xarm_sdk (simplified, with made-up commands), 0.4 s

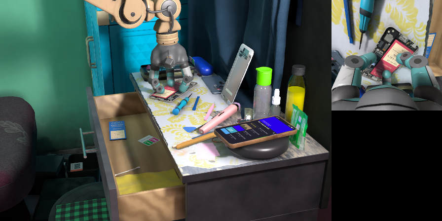R 441 612 774, 6 1 -100, -98 -18 -6, 47, tips 0 -36 121, 29 17 119, -28 16 119. Camera 1159 -273 1224, -58 70 -42, 77 63 -3
arm.set_servo_cartesian([441.0, 612.2, 774.4, -176.4, 0.1, -79.8])
arm.set_gripper_position(299)
arm.move_thumb(0.0, -35.6, 121.1)
arm.move_index(29.0, 16.7, 119.4)
arm.move_middle(-27.9, 16.1, 119.5)

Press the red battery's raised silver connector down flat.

arm.set_servo_cartesian([439.9, 612.1, 758.7, -172.9, -0.1, -79.8])
arm.set_gripper_position(285)
arm.move_thumb(0.0, -33.5, 119.5)
arm.move_index(28.0, 15.8, 119.5)
arm.move_middle(-27.7, 16.6, 120.0)
